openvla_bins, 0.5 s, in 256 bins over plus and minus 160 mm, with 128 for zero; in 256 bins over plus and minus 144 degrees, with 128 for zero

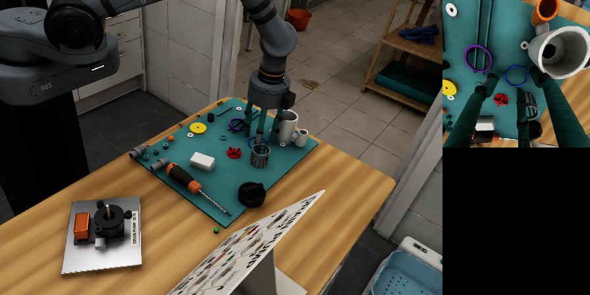R 105 -22 1028, -8 75 66, 95 -15 28, 67. Base. Camera 672, 8 -75 -65

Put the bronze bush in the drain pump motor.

125 113 113 128 128 128 134 128 128 128
